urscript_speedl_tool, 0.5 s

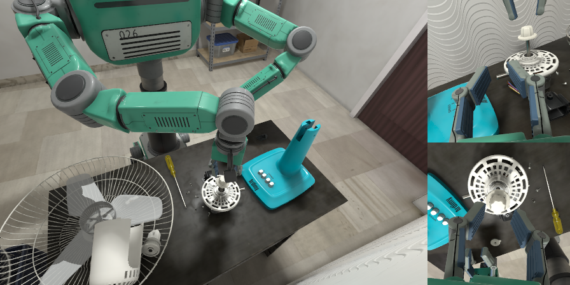R 58 470 302, 0 100 0, -97 0 25, 36. L 111 518 430, 8 2 -100, -100 0 -8, 25. Base. Camera 649, 5 75 66, 100 -6 0

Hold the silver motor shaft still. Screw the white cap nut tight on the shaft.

speedl(in_tool([0.000, 0.000, -0.002, -0.02, 0.00, -1.91]), a=5) # right
rq_move(176) # right
speedl(in_tool([-0.040, 0.118, 0.080, 0.37, 0.04, -0.01]), a=5) # left
rq_move(200) # left
set_base([0.000, 0.000, 0.000])
